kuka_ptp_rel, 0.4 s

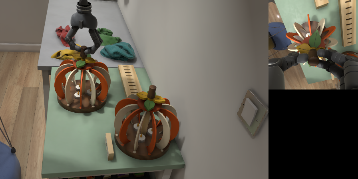R joints 120 24 -119 121 -67 15 -160, 639 -79 252, 2 -6 -100, 95 -31 4, 19, tips 0 -23 159, 15 18 160, -15 19 160. Torso joints 693. Base. Camera 580 -1170 830, 23 79 -57, 97 -19 13

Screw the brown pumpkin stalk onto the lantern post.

PTP_REL {A1 -0.23, A2 0.04, A3 -0.12, A4 0.03, A5 0.08, A6 -0.30, A7 -0.02}
GRIP(3.9)
